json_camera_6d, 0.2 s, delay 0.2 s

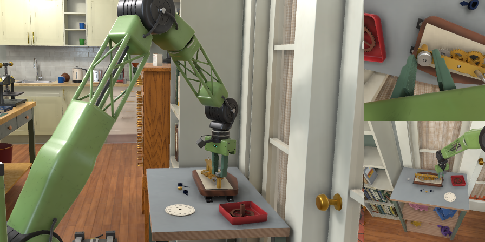R 134 197 1491, -1 99 17, -64 -14 75, 31. Base. Camera 526, 1 -99 -16
{"arm": {"position": [0.134, 0.197, 1.491], "rotation": [-0.767, 0.097, -0.634, -0.642, -0.138, 0.755], "gripper": 0.031}, "base": [0.000, 0.000, 0.000]}

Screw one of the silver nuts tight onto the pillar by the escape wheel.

{"arm": {"position": [0.134, 0.197, 1.492], "rotation": [-0.221, 0.158, -0.962, -0.975, -0.044, 0.217], "gripper": 0.031}, "base": [0.000, 0.000, 0.000]}
